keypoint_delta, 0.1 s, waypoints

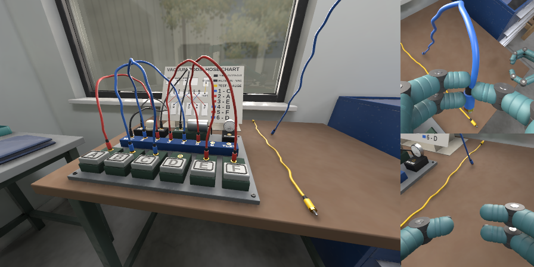R 440 84 226, -33 47 82, 93 2 36, 25, tips 0 -22 129, 12 20 131, -12 20 130. L 231 -143 299, 62 72 32, 55 -10 -83, 2, tips 0 12 130, 12 -5 131, -12 -8 130. Base. Head 0 23. Camera 251, 0 39 92, 100 0 0

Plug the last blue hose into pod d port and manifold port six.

R500500500495500499504500502t500500501i500500500m500500500 L503473494498501501503500494t500488492i500509495m500509495 B501500500
